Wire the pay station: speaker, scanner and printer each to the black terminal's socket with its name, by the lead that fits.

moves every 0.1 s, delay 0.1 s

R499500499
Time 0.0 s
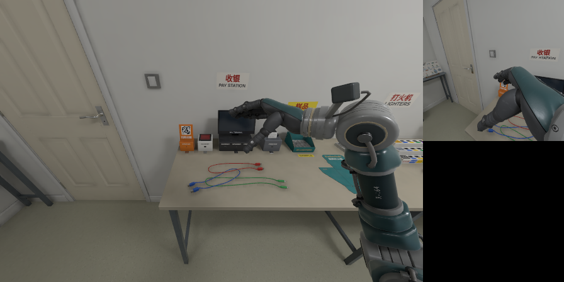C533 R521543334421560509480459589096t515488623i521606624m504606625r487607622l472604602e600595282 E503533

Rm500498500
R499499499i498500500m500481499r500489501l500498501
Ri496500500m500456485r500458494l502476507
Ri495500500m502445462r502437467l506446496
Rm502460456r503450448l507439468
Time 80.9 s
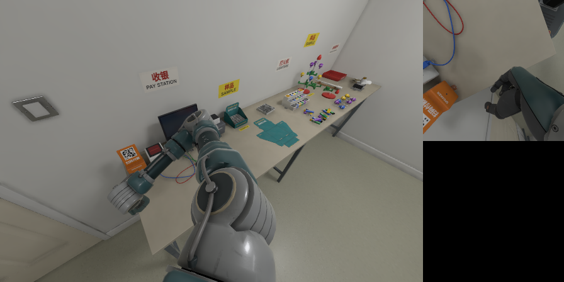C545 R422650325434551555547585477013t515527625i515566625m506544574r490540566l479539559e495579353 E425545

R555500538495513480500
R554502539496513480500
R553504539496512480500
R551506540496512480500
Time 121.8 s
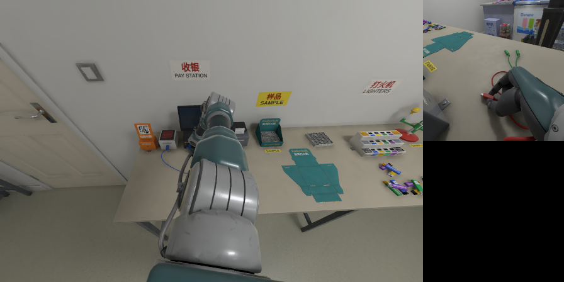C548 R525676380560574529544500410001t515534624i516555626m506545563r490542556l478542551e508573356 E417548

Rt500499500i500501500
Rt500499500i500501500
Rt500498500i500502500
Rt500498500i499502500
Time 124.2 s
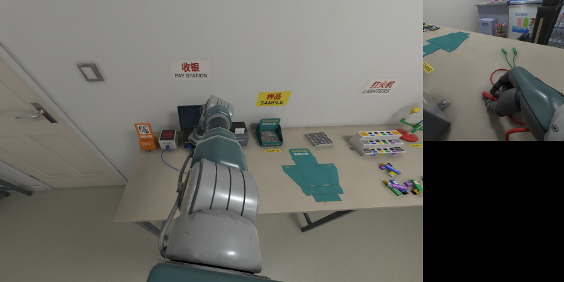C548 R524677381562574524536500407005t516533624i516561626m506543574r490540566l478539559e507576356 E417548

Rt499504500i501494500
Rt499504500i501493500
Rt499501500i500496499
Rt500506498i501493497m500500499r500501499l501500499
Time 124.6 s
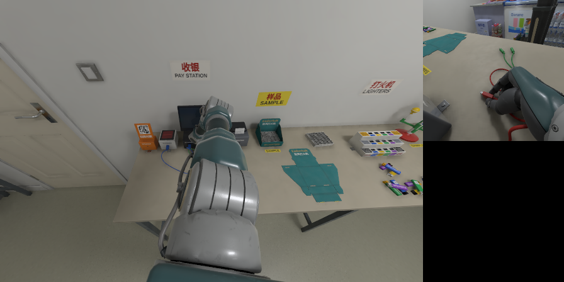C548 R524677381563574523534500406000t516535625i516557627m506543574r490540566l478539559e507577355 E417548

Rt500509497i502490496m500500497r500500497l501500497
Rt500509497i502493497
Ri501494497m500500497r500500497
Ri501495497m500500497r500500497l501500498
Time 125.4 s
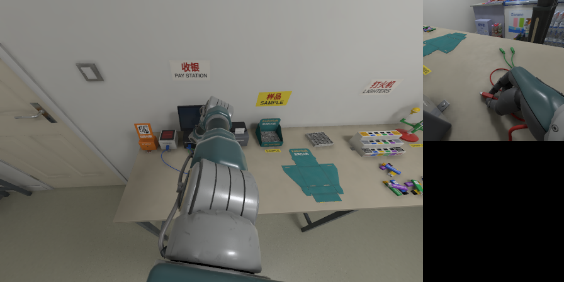C548 R524677381563574523534500406000t516535624i516556626m507544568r490540560l479540554e507577355 E417548

Rt500510497i502490497m500501498
R501499498t501515494i503485494m500501498l500501499
R501496496t500510497i502490496m500501498r500501499l500501499
R501491494t500509497i501490496m500501498r500501498
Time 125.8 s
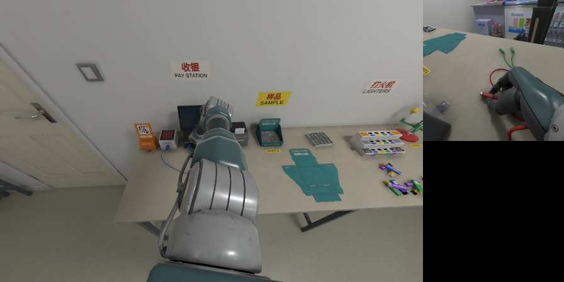C548 R524677381563574523534500406000t516537624i517556626m507545565r490541558l479541553e507576355 E417548

R501484490l500501499
R502477486m500500499r499501499
R503475485503499501500
R504476485507498503500t501510497i502488496r499501499
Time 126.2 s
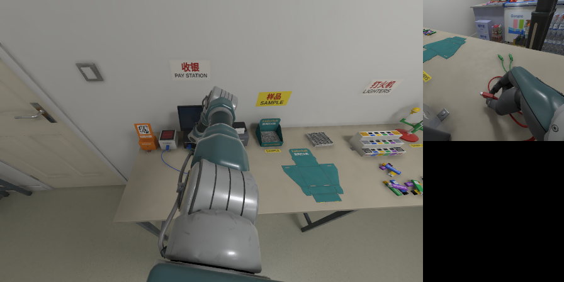C548 R524670377563574523534501406000t516536624i516556626m507545563r490542557l478542551e510569357 E417548

R505482487512497505500t501509497i502490496m500500499r500501499
R506488490516496507500
R507492491519494509500
R508493492521493510500t501510497i501489496e511472497
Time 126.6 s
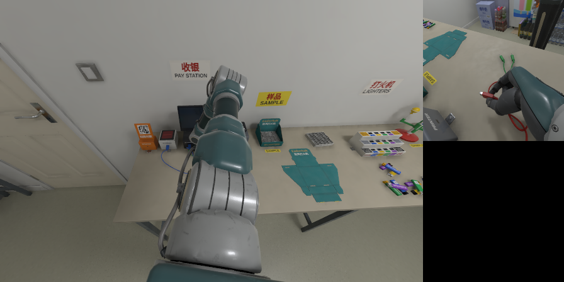C548 R526663373555573541538522410000t516536624i516556625m507545563r490543556l478542551e514553358 E417548

R509493492522492510500t501509497i501490497e511475496
R508494493523491510500
R509495493523490509500
R508495494522490509500i502489496
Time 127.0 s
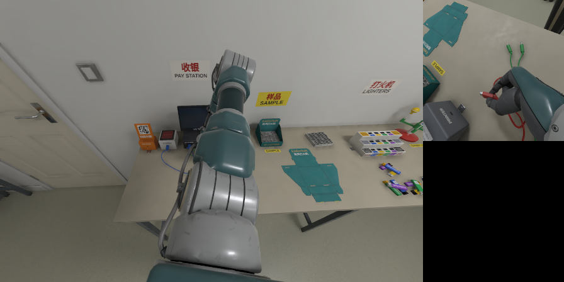C548 R529660371538561569543554428000t516537624i516557626m507545562r490543556l478542551e518542356 E417548

R508496495522489509500t501510497i502488496
R508497496522488509500t501508497i502489496
R509498496521486509500t501510497i502488496
R509498497520485509500t502512496i503486495
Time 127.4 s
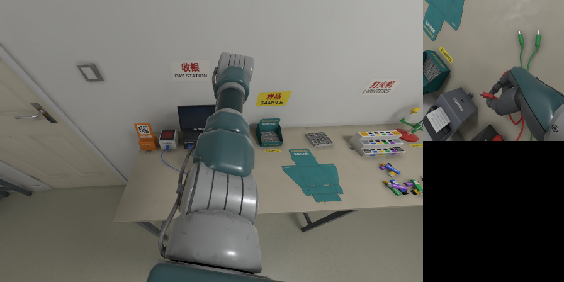C548 R532658370519539590545578456000t516536624i516556626m507545562r490543556l478542551e518542356 E417548

R510500499519484510500t502514495i503484494
R511501500518483510500t502517494i502482492
R512503502515481511500t502519493i502480491
R513505504511479511500t503521492i504478490
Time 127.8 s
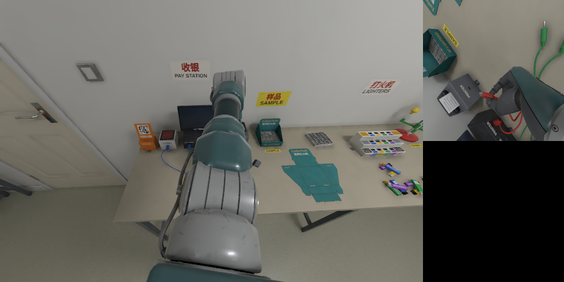C548 R536657370493514599540591490000t516537624i516556625m507545562r490543556l478542551e516554358 E417548

R515508508506478512500
R515510510501478513500t503517494i501481492
R515512512496479514500t502510496i500488495l500500499
R513513512492481515500t502508497i500490496
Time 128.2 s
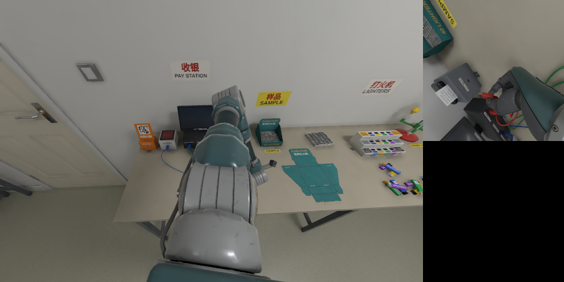C548 R541661374461503592522597506000t516537624i517556626m507545562r490543556l478542551e517567357 E417548

R511513511490484514500
R509511510490488512500
R506507507492493508500t502510497
R503504503495496505500
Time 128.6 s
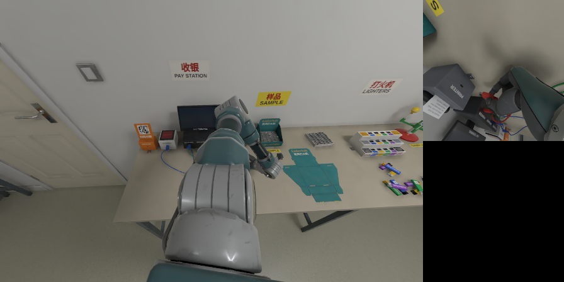C548 R545666379441505581503600496000t516536624i516556625m507545562r490543556l478542550e520576354 E417548

R501502501
hold
Rt502509498
hold
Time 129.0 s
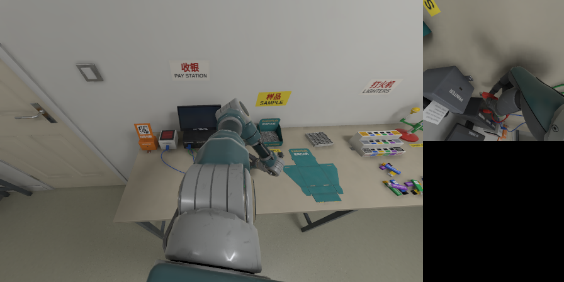C548 R546667380439506579500600493000t517536624i516556625m507545562r490543556l478542550e521578353 E417548

hold
hold
R498499499
hold
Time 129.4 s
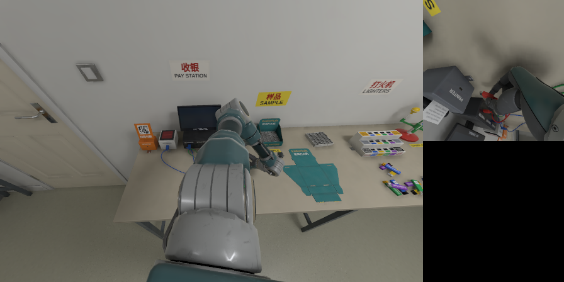C548 R546667380439506579500600493000t517536624i516556625m507545562r490543556l478542550e521578353 E417548

hold
hold
R499500503t500509497i501491497
R500501508i501492497
R501502516500499499500t500508497
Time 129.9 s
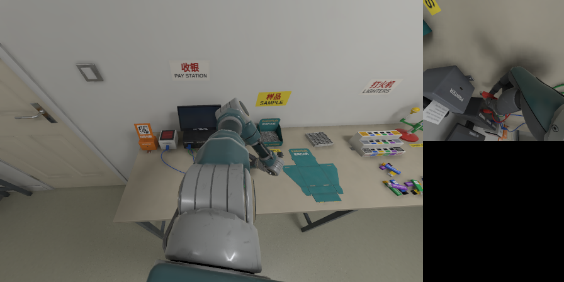C548 R546667381439505579500600493000t517536624i516556626m507545562r490543556l478542550e521578354 E417548

R502502522
R502502526500499499500t501507498
R502503525i501492498l501500501e499507498
R502502518500500499500
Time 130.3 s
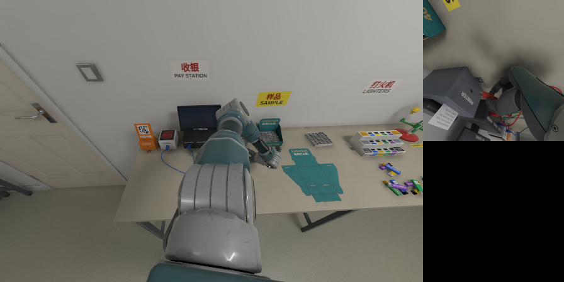C548 R547668391438506578501600493000t516536624i516556625m507545562r490543556l478542550e521578353 E417548

R500501510500500499500t501507498m500500501
R500500504
hold
Rr500500501
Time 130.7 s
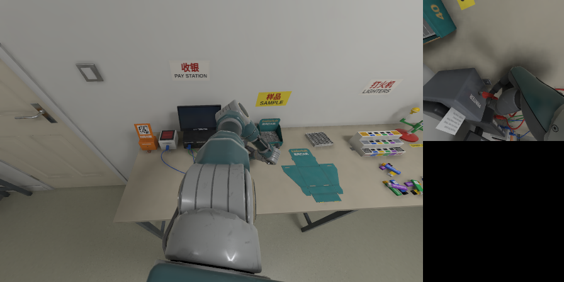C548 R548669395438507578502600493000t516536624i516557626m507545563r490543556l478542551e520579353 E417548

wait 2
R499500500
R500500501
R499500501
R498500501
R496500501
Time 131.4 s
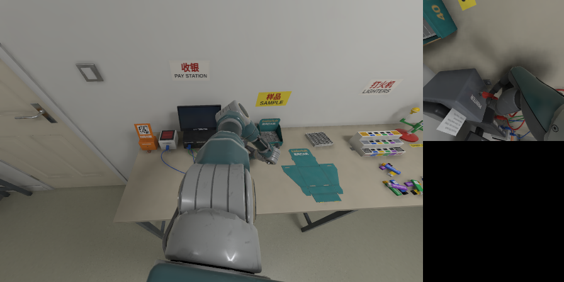C548 R548669396438507578502600493000t516536624i516557626m507545563r490543557l478542551e521580353 E417548

R496500501
R496500500500500499500
R496499500
R496499500
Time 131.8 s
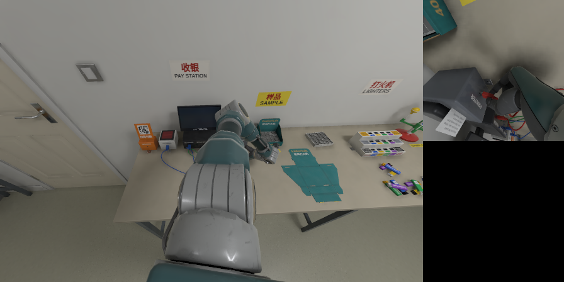C548 R546670396438507578502600493000t516536624i516557626m507545563r490543557l478542551e520579353 E417548

R497499501
R498499501500500501500
R500498502
R503498502
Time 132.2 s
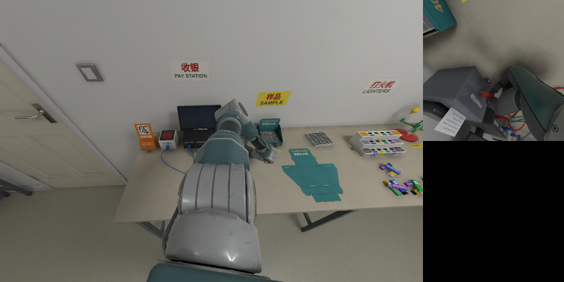C548 R546670397438507578502600493000t516536624i516557626m507545563r490543557l478542551e520579353 E417548

R504499501499500501500i502491497
R505499501t501509497i502489496r500500499
R504499502t502510497i502487495
R502498503t502512496i502486494
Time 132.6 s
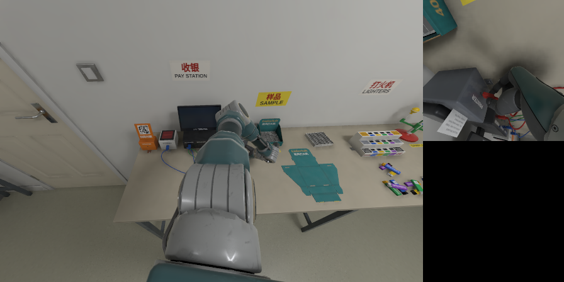C548 R547669397438507578501600491000t516537624i516556626m507545563r490543557l478542551e521580353 E417548

R500498503500500500500t503514495i503484494m500500499
Rt502516494i503483493
hold
hold
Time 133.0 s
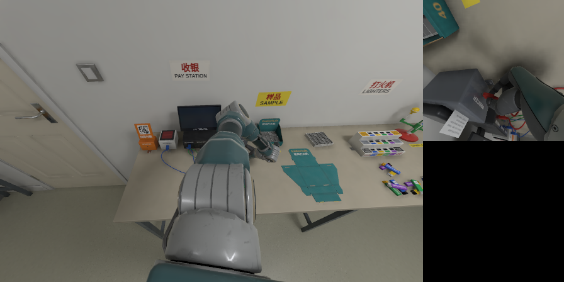C548 R548669398438507578500600491000t516537624i516556626m507545563r490543556l478542551e521580353 E417548

Rt503512496i503486495
R500498501501502500500t502510497i502487496
R499499501501507500500t502509497i502489496
R497500501501513499500t502507498i501489496
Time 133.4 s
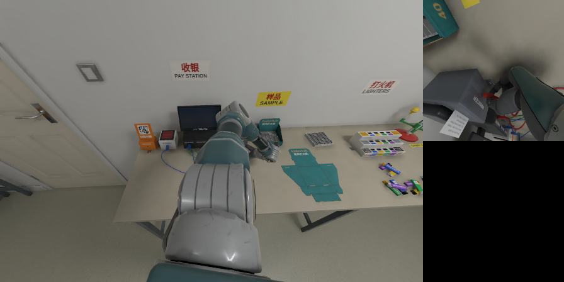C548 R548669398438507579500600491000t516537624i516557626m507545562r490543556l478542551e521580353 E417548

R496500500500517498500i502490497
R496500500500518498500t501507498i501492497
R496501500500518498500t501507498
R497501500500516498500
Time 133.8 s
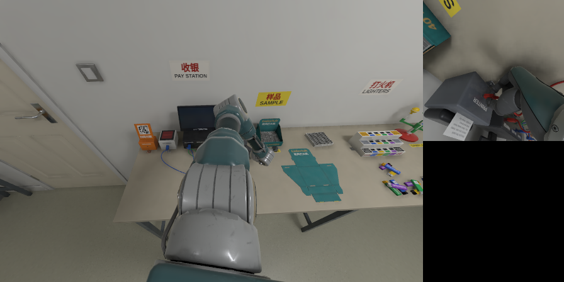C548 R548670398457508590500600491000t516536624i516556626m507545562r490543556l478542551e518574355 E417548

R498500500500510499500t501506498i501493498m500500501
Rt499506498i501492497
hold
hold
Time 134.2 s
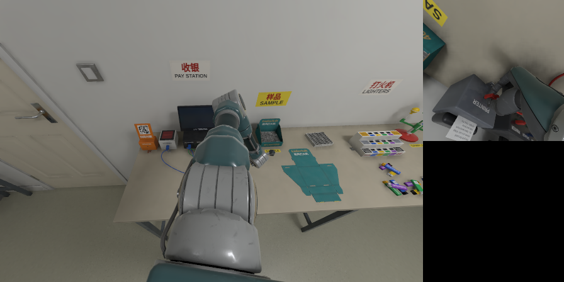C548 R548671398471509595500600491000t516536624i516556626m507545563r490543556l478542551e517571356 E417548

R499498505500501502500t501517494i503482493m500499502r500499502l500499501
R498496510499501505500t503531486i506469484l500499502
R498494513498500506500t506541476i509460473r500500501l500499501
R498493516498500506500m500500499r500501499l500500499
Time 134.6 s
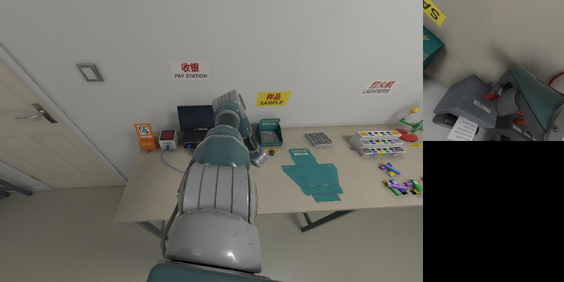C548 R547670399472509596497599490000t514537623i516555625m507544564r490542558l478541552e517571356 E417548

R498493519500500505500i509459472
R498493520m500501498r500501498
R498492517t508535479i510456471
hold
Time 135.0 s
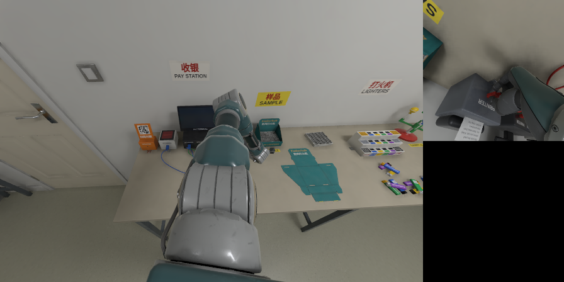C548 R547669403471510595490599487000t512543621i516560626m507545564r490543557l478541551e517570357 E417548

R496494514
R494494514
R492494514
R491495514
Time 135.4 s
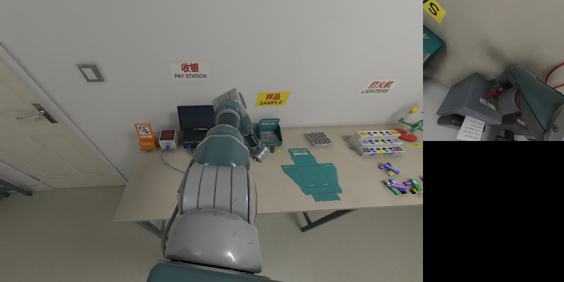C548 R548669403472511595490599486000t512545620i515562626m507546563r490543556l478541551e517570357 E417548

R491496514
R492497514
R494496514
R495496514
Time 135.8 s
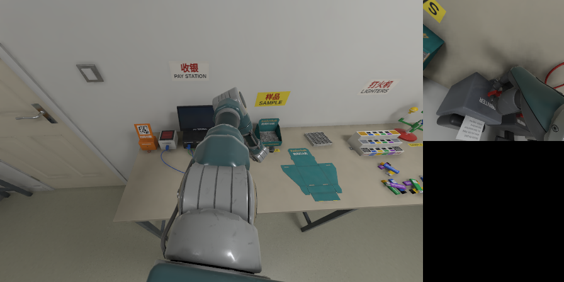C548 R547669403472511595491599486000t512545620i516562626m507546563r490543556l478541551e517569358 E417548

R495496514
hold
hold
R495496512503500499500t507525487i508457477l500501499
R496497509504500497500t506520491i507462482
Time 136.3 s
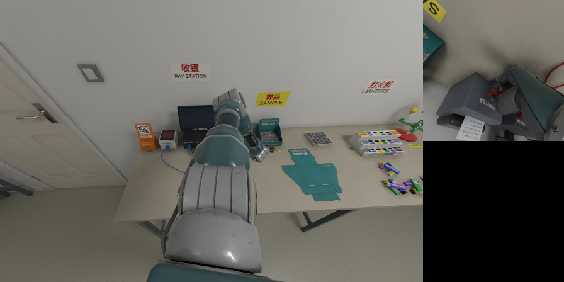C548 R547669403472511595491599486000t512545620i516562626m507546563r490543556l478541551e517570358 E417548

R497497505504499496500t506516493i506466485
R498498502504499495500t505515494i505469487
R498498500504499495500t505514494i505472488
R499498498503500496500t504513495i504474489
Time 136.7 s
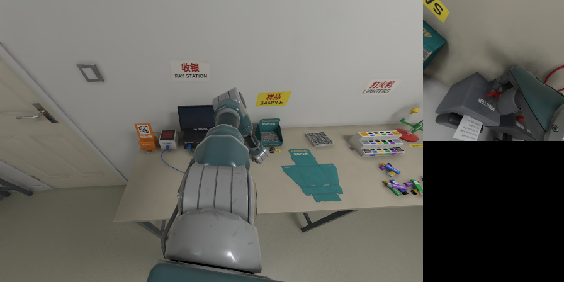C548 R548669401471510595496599489000t513543621i516560626m507545563r490543556l478542550e517570356 E417548

Rt504513495i504475490
R499497499501500499500t503512496
Ri503476491
Rt502511496i502476491
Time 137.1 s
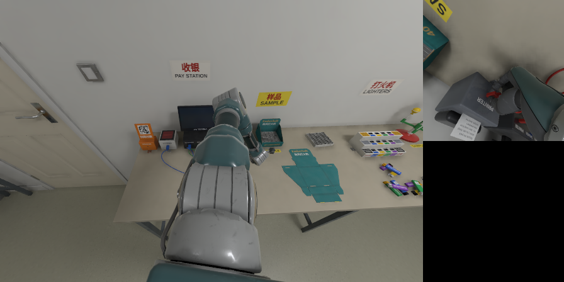C548 R548669400471509595500600490000t514542622i517560627m507545563r490543556l478542550e517569356 E417548

Rt502509497i502482494
R499498500t501503499i500494498
Rt499500500i496501500
Rt501499500i500501500
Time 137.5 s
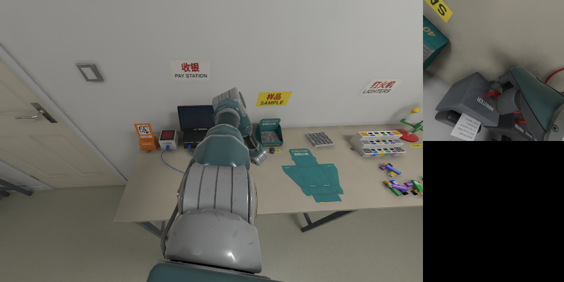C548 R548669400472509595500600491000t513541622i517561627m507545563r490543556l478542550e517569356 E417548

Rt501498500i500501499
Rt501497500i499501499
Rt501494501i499504499m500499502r500499501l500499501
R499500499t500493501i498503499m500499505r500499502l501497503
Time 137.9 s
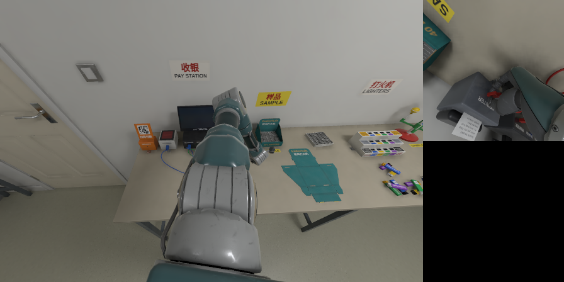C548 R548669401471509595500600491000t514539622i517564627m507545563r490543556l478542550e517569356 E417548

Rt500494501i498501499m500500506r500498506l501499504
Rt500495501i499498499m500500506r500499504l501499506
Rt501497501r500499507
Rm499500504r500499505l500500503
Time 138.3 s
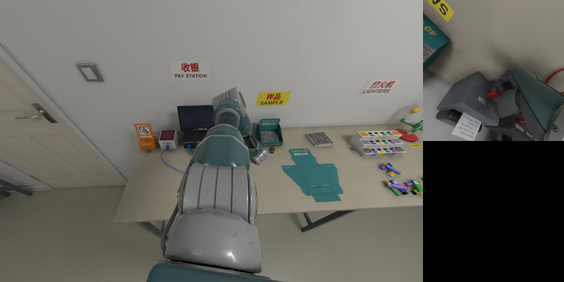C548 R548669401471509595500600491008t514532624i515566626m507544568r490541561l478540555e517569356 E417548

R499500500m499500505r500499503l500500502
Rm499500506r500500502
R501499499m499500506
R506499494m500501506l500500501
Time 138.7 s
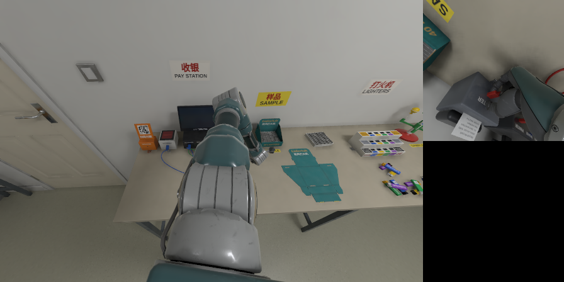C548 R548669401471509595500600491009t515530624i515565625m506543572r490540565l478540558e517569356 E417548

R513499488i500498500m500501505
R522498480l501499501
R527494473m500500499
R526488471
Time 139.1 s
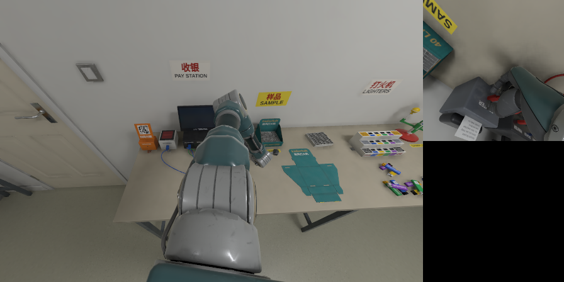C548 R553669396471509595500600491009t515530624i515564625m506544578r490541566l478539559e518572355 E417548

R521480473m500499498
R514471477m500500498
R507465480i500501500m500500498
R502470485m500500498
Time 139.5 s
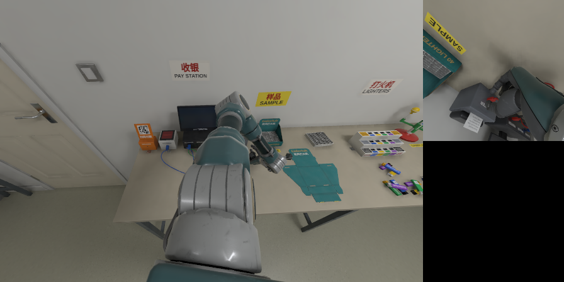C548 R562661385471509595500600491008t515530624i515563625m506543576r490540566l479539560e520572355 E417548

R500479490
R500489495
hold
hold
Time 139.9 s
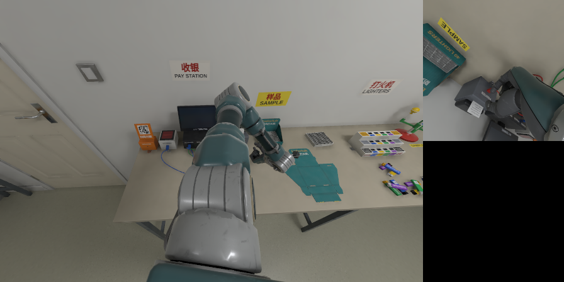C548 R563651381471509595500600491008t515530624i516564625m506544575r490540566l479539560e519566356 E417548

hold
Rt500499500
Rt500495501i499506501
Rt500483502i499520502
Rt500469501i499533500
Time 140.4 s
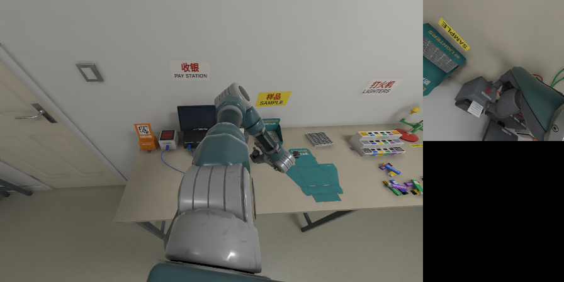C548 R563651381471509595500600491013t515527625i515567626m506544574r490540566l479539560e519566356 E417548

Rt500465498i500534497
Rt500474496
hold
hold
